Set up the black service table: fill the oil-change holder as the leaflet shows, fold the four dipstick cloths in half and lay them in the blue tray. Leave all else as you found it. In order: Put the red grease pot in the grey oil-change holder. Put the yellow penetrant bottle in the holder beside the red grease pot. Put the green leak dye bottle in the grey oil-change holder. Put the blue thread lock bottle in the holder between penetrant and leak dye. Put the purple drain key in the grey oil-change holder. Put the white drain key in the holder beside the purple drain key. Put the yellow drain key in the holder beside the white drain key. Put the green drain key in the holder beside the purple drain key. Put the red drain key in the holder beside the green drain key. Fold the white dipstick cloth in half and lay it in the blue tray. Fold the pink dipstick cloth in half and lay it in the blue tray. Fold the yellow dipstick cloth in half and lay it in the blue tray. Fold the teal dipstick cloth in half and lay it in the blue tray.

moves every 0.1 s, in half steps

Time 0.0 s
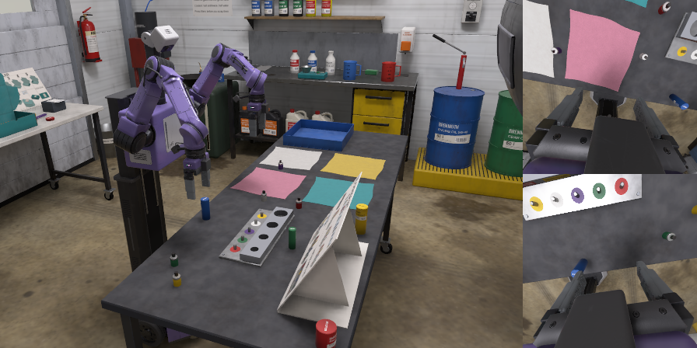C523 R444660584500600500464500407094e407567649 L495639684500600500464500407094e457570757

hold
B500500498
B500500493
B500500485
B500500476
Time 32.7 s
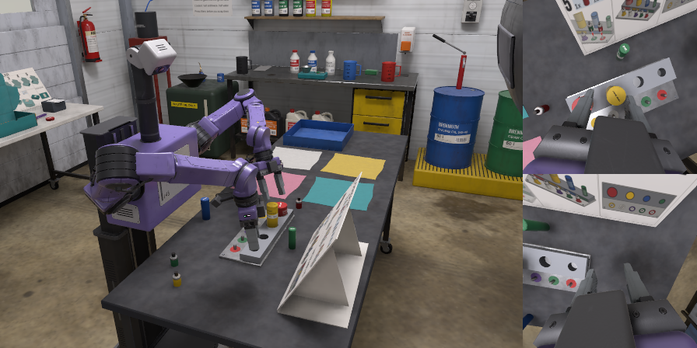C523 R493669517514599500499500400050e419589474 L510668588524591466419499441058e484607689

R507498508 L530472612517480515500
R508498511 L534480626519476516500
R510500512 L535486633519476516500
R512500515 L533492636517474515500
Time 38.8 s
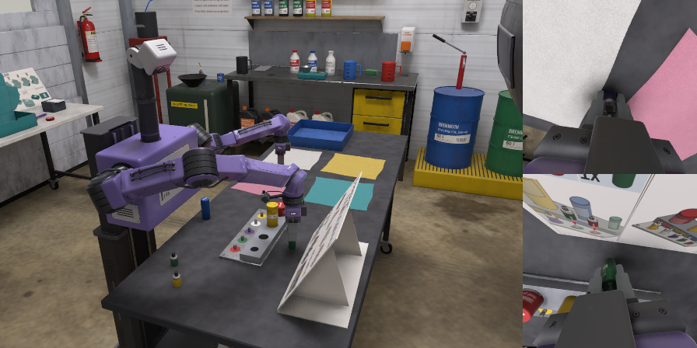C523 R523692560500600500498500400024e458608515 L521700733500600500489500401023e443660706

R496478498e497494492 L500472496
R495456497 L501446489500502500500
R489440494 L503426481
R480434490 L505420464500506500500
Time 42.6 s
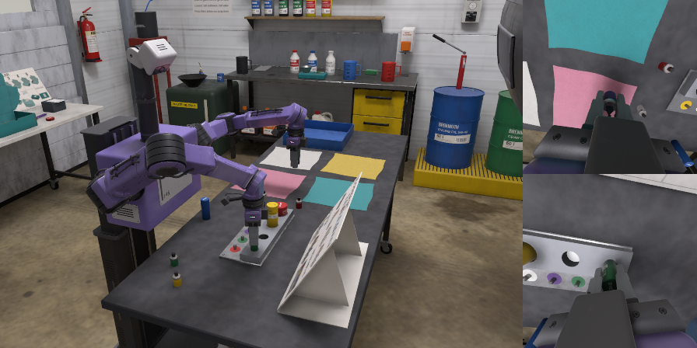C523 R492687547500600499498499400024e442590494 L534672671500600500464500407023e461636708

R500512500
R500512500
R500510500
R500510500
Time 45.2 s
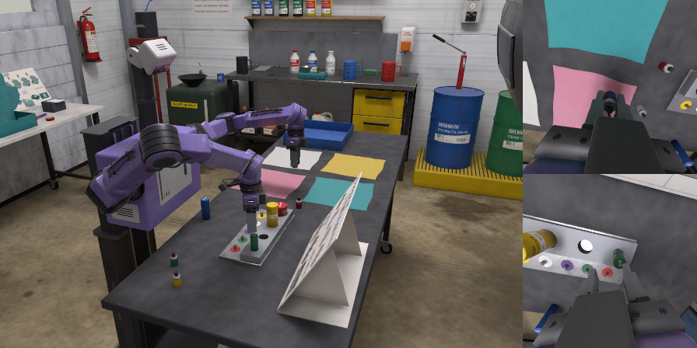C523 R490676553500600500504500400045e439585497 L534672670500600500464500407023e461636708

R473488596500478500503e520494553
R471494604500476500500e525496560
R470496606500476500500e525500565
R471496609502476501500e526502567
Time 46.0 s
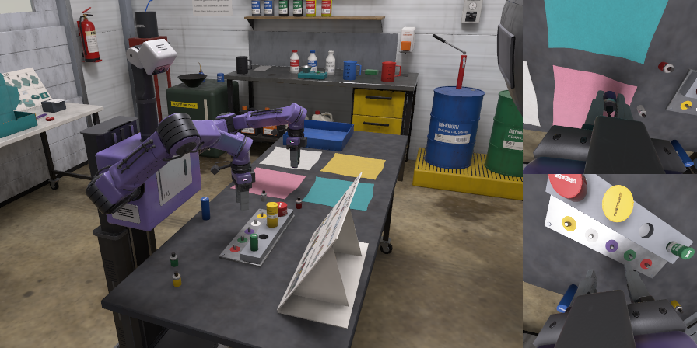C523 R481674587501600500530499405052e446585518 L534672671500600500464500407023e461636708

R475498588502480501500
R481498567502484501500
R487500547502488501503
R493498526
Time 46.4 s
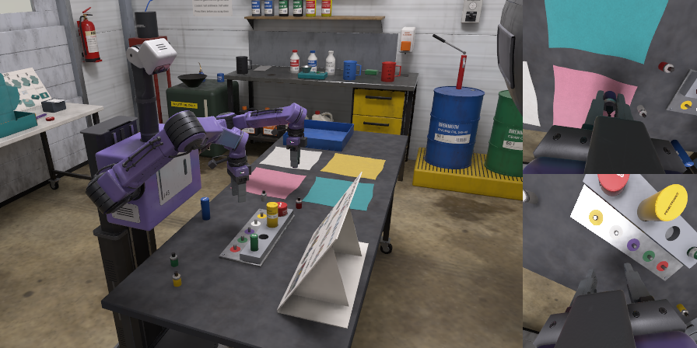C523 R478673599500600500540500408054e448586527 L534672671500600500464500407023e461636708

hold
hold
hold
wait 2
B496500500
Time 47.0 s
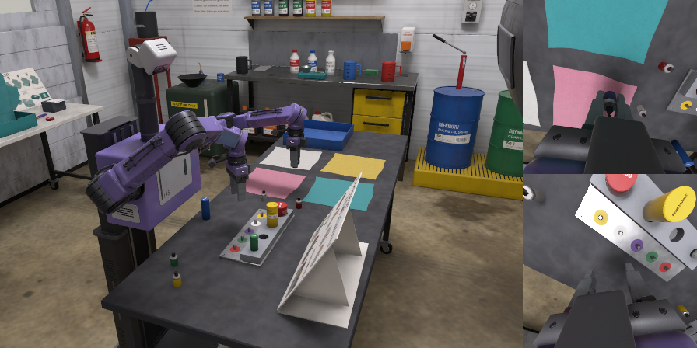C523 R477673601500600500541500409055e448587528 L534672671500600500464500407023e461636708

B484500500
B468500500
B453500500
B444500500
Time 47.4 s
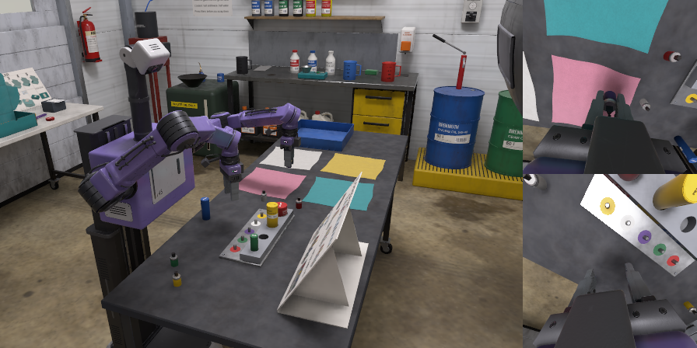C523 R468673605500600500541500409055e438587532 L525672674499600500464500407023e451636712

B442500500
B447500500
B458500500
B473500500
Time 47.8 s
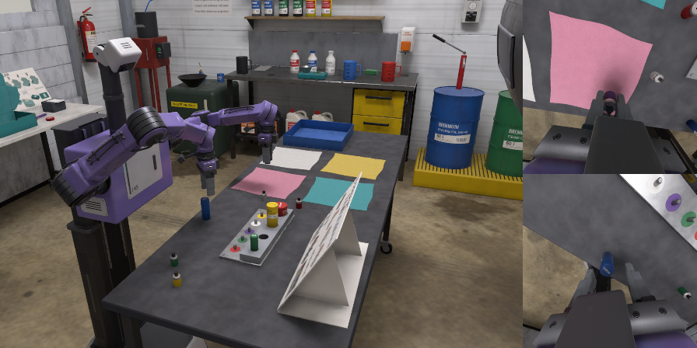C523 R447673613501600500541500409055e419587540 L503672683500600499464500407023e431636720

hold
hold
hold
hold
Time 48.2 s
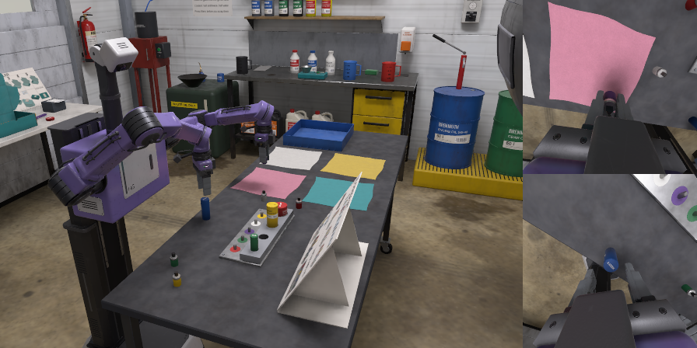C523 R445673614500600500541500409055e416587541 L502672684500600500464500407023e429636721

hold
hold
hold
hold
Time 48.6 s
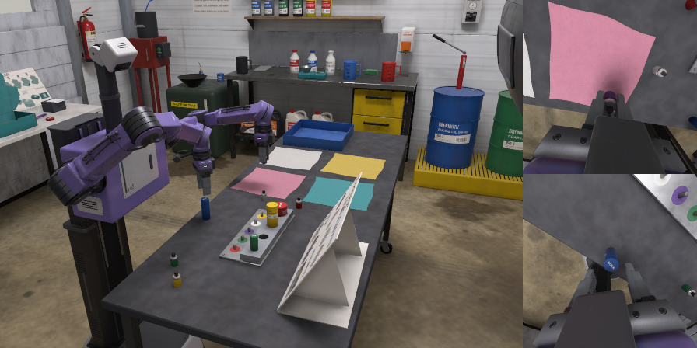C523 R445673614500600500541500409055e416587541 L501672684500600500464500407023e429636721

hold
hold
R498506499
R498514499500500500497
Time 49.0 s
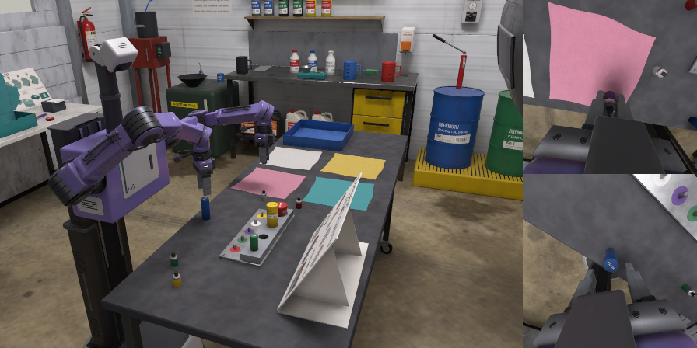C523 R445673614500600500541500409055e416587541 L502672684500600500464500407023e429636721

R499532497
R499546497
R497556496
R497560496
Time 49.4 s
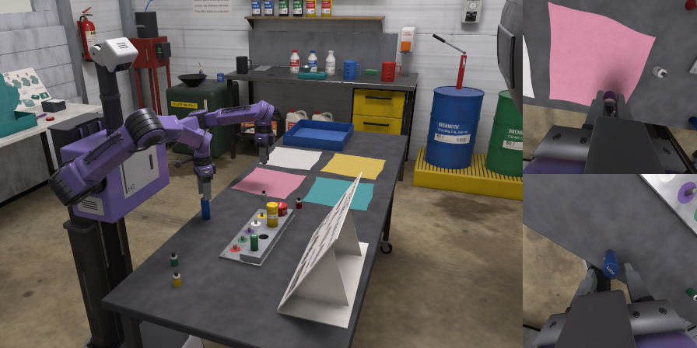C523 R445679614500600500541500409052e417589543 L502672684500600500464500407023e429636721

R497556496e516524508
R497550496500500500500
R499538497
R498526499
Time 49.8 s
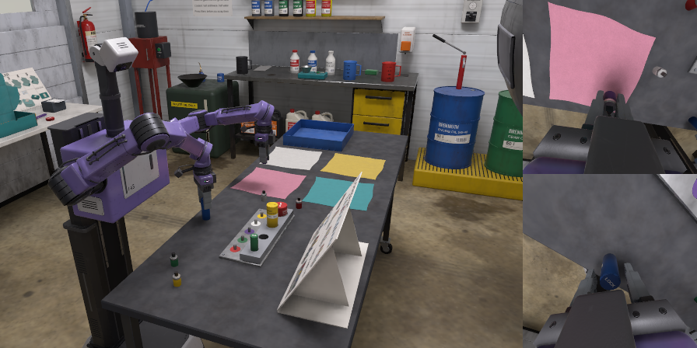C523 R444687613500600500541500409052e420592544 L502672684500600500464500407023e429636721

hold
R498506499
hold
R500500500500500500460
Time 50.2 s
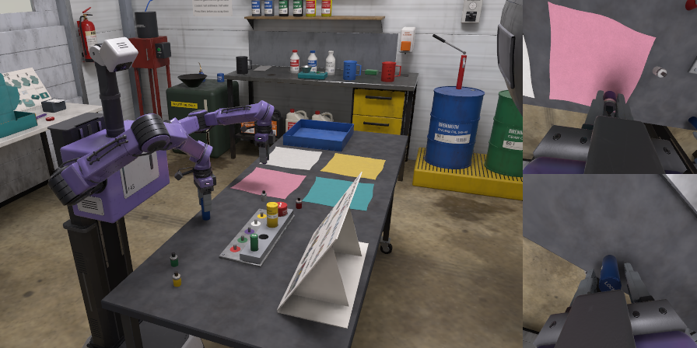C523 R444690613500600500541500409052e420593545 L502672684500600500464500407023e429636721

R500500500500500500460
R500500500500500500460
hold
hold
R500500500500500500466
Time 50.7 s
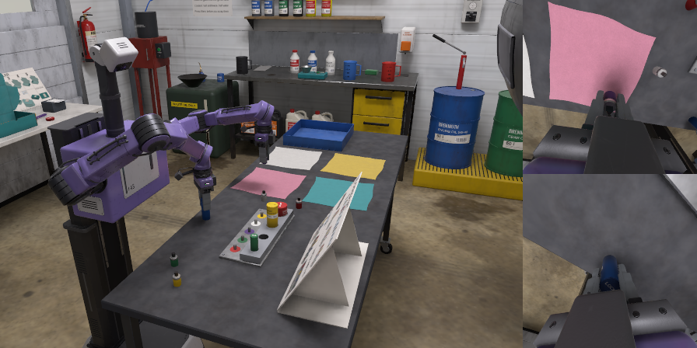C523 R444690613500600500541500409031e420593545 L502672684500600500464500407023e429636721

hold
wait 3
R501488498
R504474497
R511450492500502500500
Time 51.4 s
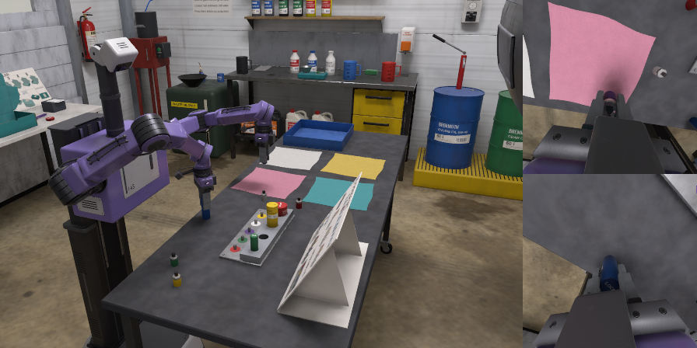C523 R445689613500600500541500409030e420592544 L502672684500600500464500407023e429636721

R517432484e487478473
R532428474500504500500e489480465
R542438463500504500500e493488462
R557456451500508500500e498496461
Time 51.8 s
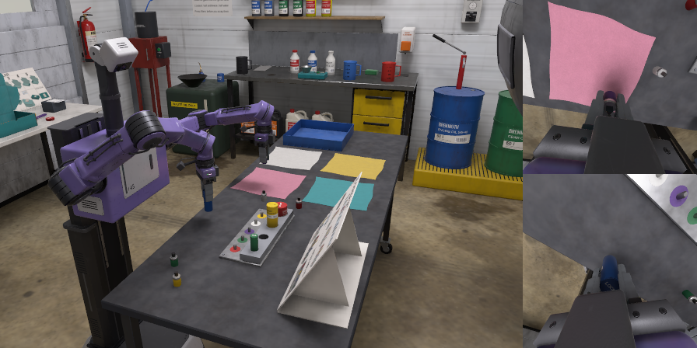C523 R449678610500600500539500408030e418589539 L501672684500600500464500407023e429636721

R567472440500510500500
R575486433500510500500
R580492429500512500500
R583496426500512500500e509520466
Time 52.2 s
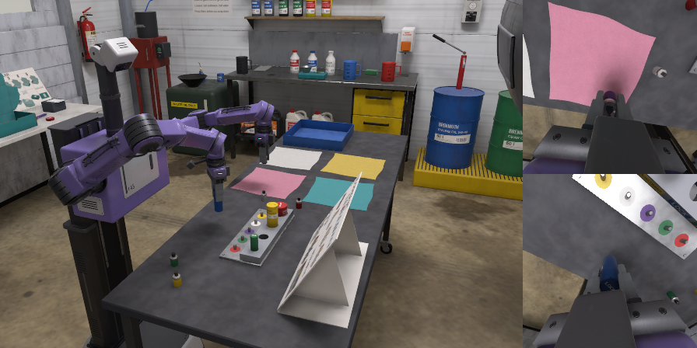C523 R460675600500600500534500406030e418590533 L502672684500600500464500407023e429636721

R584496424500512500500e510524467
R584498424498512499500e511528470
R584496424498512499500
R582498425498512499500
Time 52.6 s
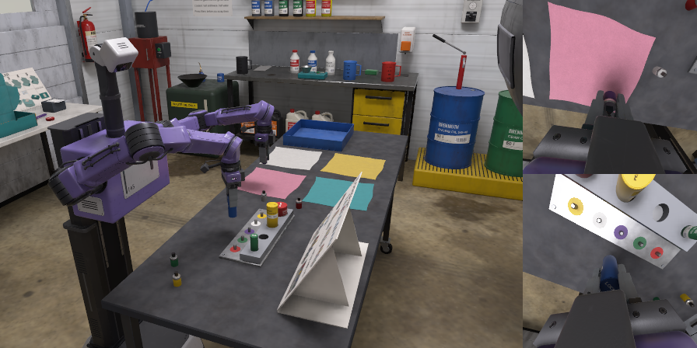C523 R474674588500600500527500404030e420594528 L502672684500600500464500407023e429636721

R582496425500512500500
R581498427500512500500
R581498427501512498500e516534490
R576502431499510497500e519540494
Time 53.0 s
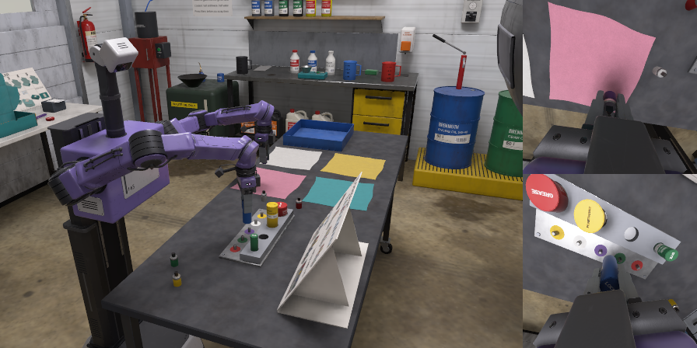C523 R485674577499600500522500402030e422599527 L502672684500600500464500407023e429636721

R569504437499510497500
R555512450
R542518463500506500500
R527524478
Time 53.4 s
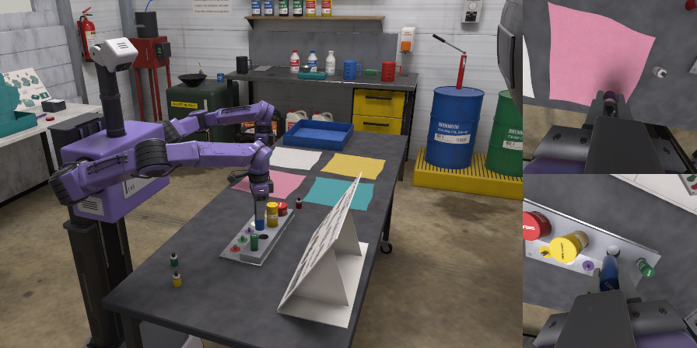C523 R496675567500600500517500401030e425605527 L502672684500600500464500407023e429636721

R516524486
R506522492
R502516496
hold
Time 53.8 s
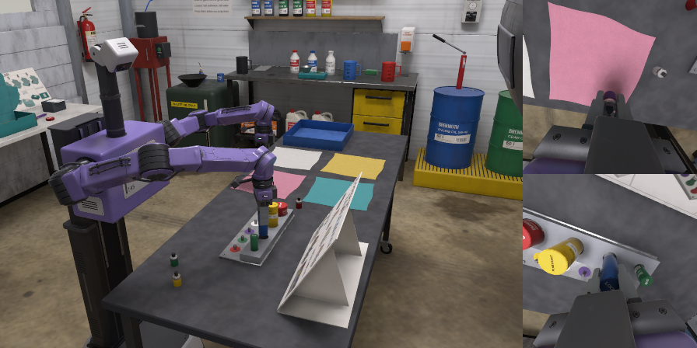C523 R499679565500600500516500401030e426608527 L502672684500600500464500407023e429636721

hold
R500500500
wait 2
R500500500
R500504500498500499500
R500508500
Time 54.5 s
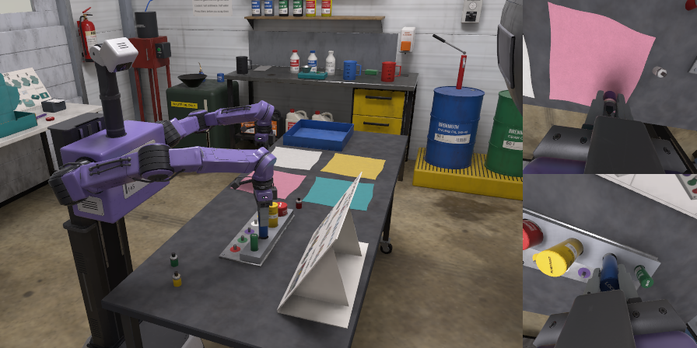C523 R499680565500600500516500401030e426608527 L502672684500600500464500407023e429636721

R500510500
R500510500
R500510500
R498510499
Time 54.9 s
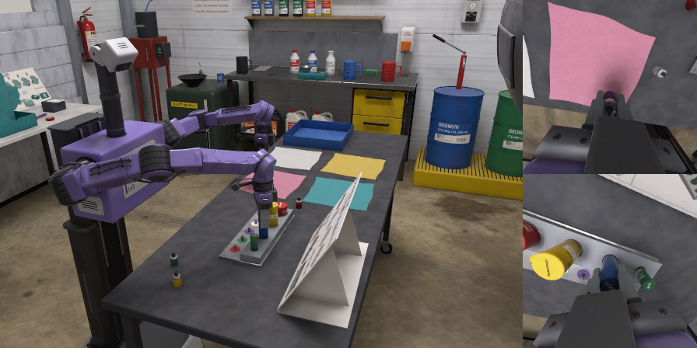C523 R499681565500600499516499401030e426609528 L502672684500600500464500407023e429636721

R498512499
R497514501
R500514500
R500514500
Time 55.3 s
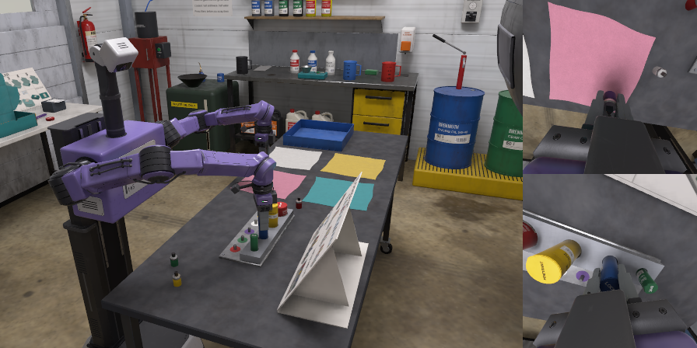C523 R499684565500600499516499401030e427609528 L502672684500600500464500407023e429636721

R500514500
R498514499
R498514499
R500512500
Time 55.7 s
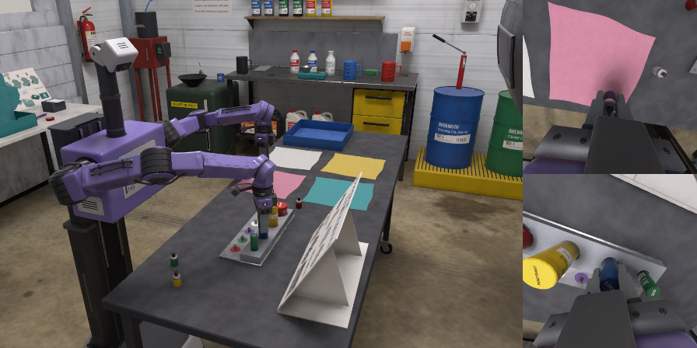C523 R499686565500600499516499401030e427610528 L502672684500600500464500407023e429636721

R500510500
R500508500
R500506500
R498506499
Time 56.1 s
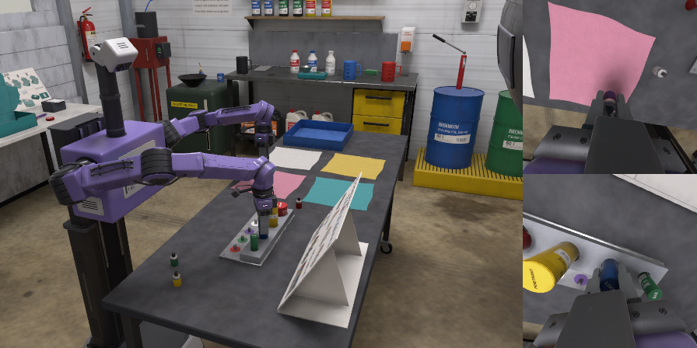C523 R499687565500600499516499401030e427611528 L501672684500600500464500407023e429636721

R498508499
R500500500
hold
hold
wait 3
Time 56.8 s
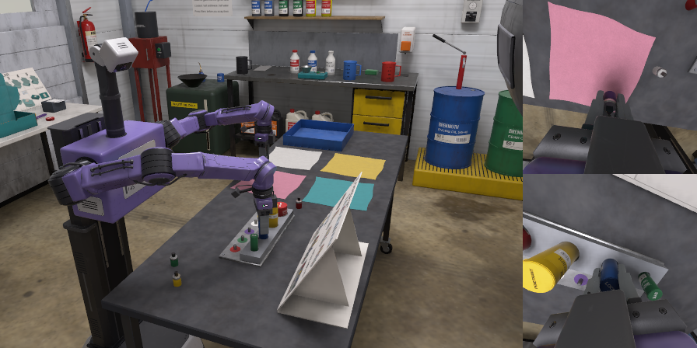C523 R499687565500600499516499401030e427611528 L502672684500600500464500407023e429636721

R498500499500500500516
hold
hold
hold
R500496500
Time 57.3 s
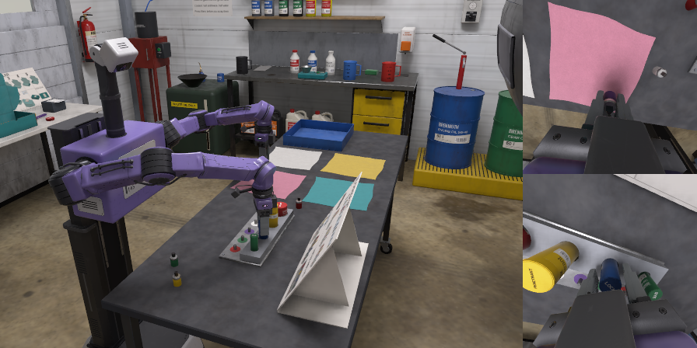C523 R499687565500600499516499401046e427611528 L502672684500600500464500407023e429636721

R500488500 L498500495
R500474500 L498500487
R497452496 L496500473
R492438494 L493500461
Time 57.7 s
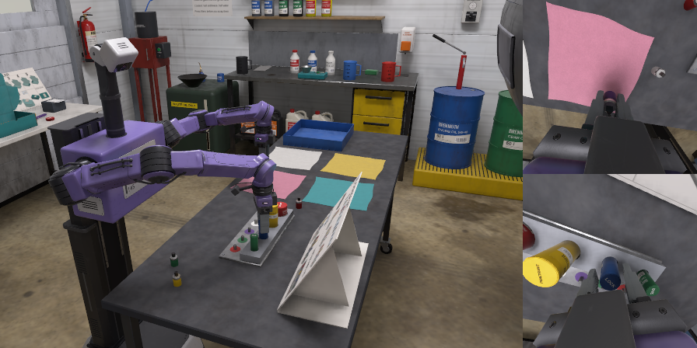C523 R499684565500600499516499401046e427609528 L501672682500600500464500407023e429636721

R484434487501498498500 L491502444500498500500
R473442479502496496500 L487504430
R458456464503494495500e463450436 L486506414500496500500
R443472453504492493500e452450419 L482508400500496500500
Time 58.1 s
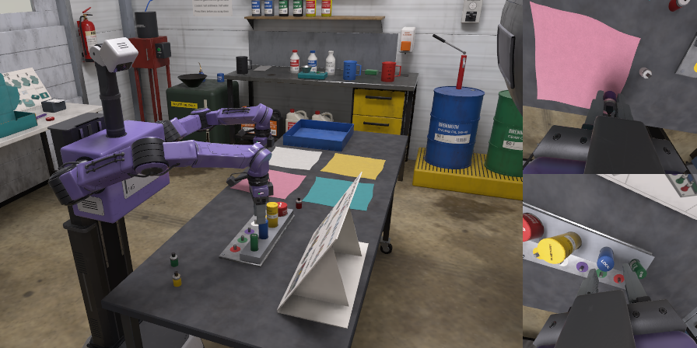C523 R496674562502600500517500401046e423601523 L500673672500600500465500406023e433633720

R429484441504492493500e442454404 L480510391500494500500
R419494435503490490500e433458400 L478510385500494500500
R412500432503490490500 L479510383498494499500
R408502430503488490500 L479512383498494499500
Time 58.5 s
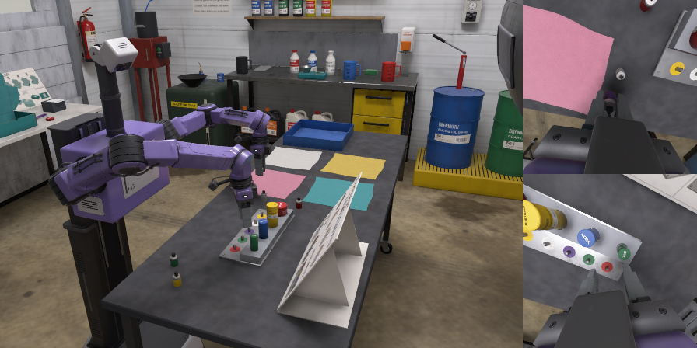C523 R484673552508600502522500403046e412594507 L497674654500600501468501405023e441627716

R407504427505488491500 L479512381498494499500
R407504427505488491500e405492406 L479512381500494500500
R407504427503488490500e399502407 L479510381
R409504428503488490500 L479510381500494500500
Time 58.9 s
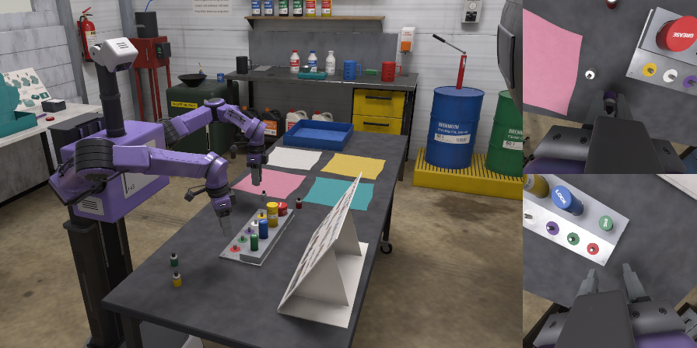C523 R469673541513599505529501404046e397591491 L493677635500600501471501404023e451620707

R409504428503488490500 L479510381
R409506428503488490500 L480510382498494499500e562462415
R411506429503488490500 L480512382498494499500e559470411
R413510430503488490500 L480512382498494499500e556476405
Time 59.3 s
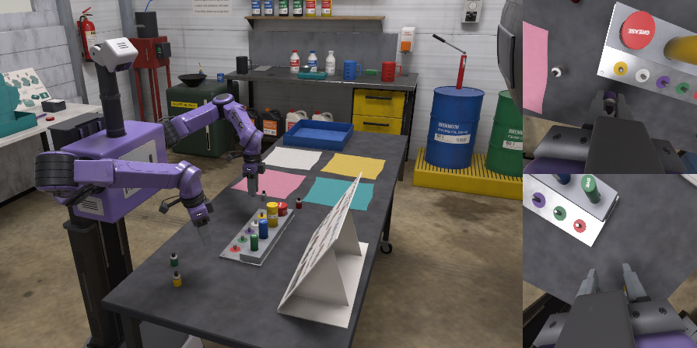C523 R456674531519598507534501406046e378595478 L490678619500600501473501404023e462613694

R419514435503488490500 L482514383497494501500
R425520441505490491500 L486518384
R434526450505490491500 L490524389498496499500
R442532456504490493500 L494528398e534500400
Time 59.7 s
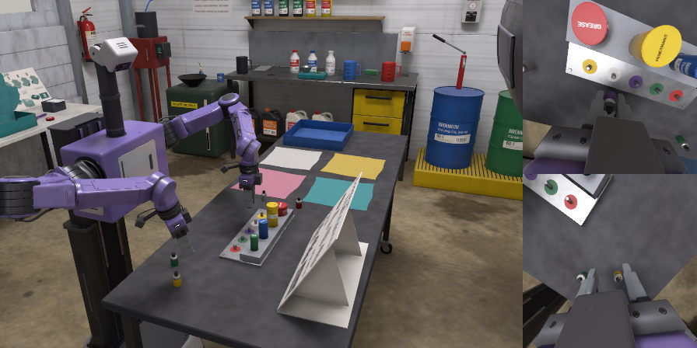C523 R443676521524596511540501409046e358607470 L487681600499600501476501403023e470609677

R448536462502490492500 L498534413
R452538466501490494500 L501536433
R458536472503492495500 L502536456
R465532477503494495500 L503532472
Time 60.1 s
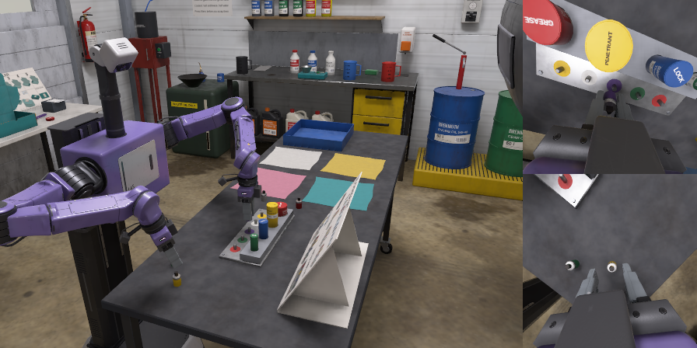C523 R434681514528595514546500411046e343622468 L487686586500600501477501403023e473611665

R474524484502496496500 L503524486
R483516489501496498500 L503516495
hold
hold
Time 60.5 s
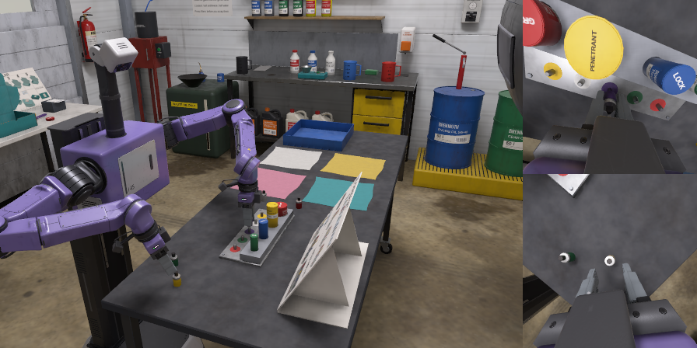C523 R430685512530594517548500412046e337631469 L487691584500600500477501403023e474612663

R498500499
hold
hold
hold
